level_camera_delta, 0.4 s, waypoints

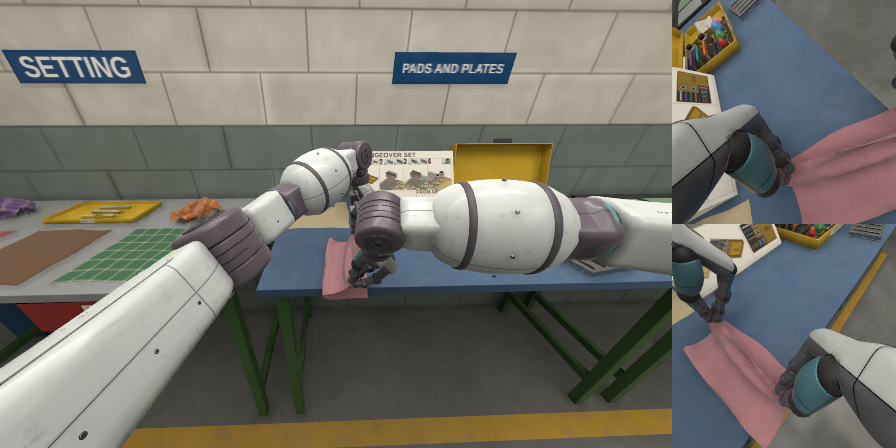R 51 405 450, -52 82 25, 83 43 35, 0, tips 17 51 152, 28 60 154, 5 63 156. L 76 394 666, -39 92 1, -92 -39 -7, 0, tips 18 -46 152, 30 -54 152, 7 -59 154. Base. Camera 1301, 0 48 88, 100 0 0

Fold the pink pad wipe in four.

R512514499498500504500t507524490i501483492m501489494 L514520501500500507500t507477491i499511495m500507496 B500500500
